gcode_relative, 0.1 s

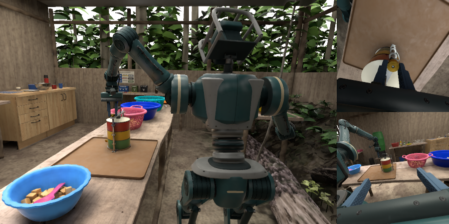R 410 -180 347, 2 100 -7, 100 -1 8, 110. L 222 563 230, -2 -1 -100, -9 100 -1, 25. Base. Camera -818 274 459, 98 -2 -20, -2 -100 2

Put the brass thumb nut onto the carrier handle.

T2 G91 G1 X-1.6 Y0.2 Z0.0 A0.0 B0.0 C0.0 S0.0
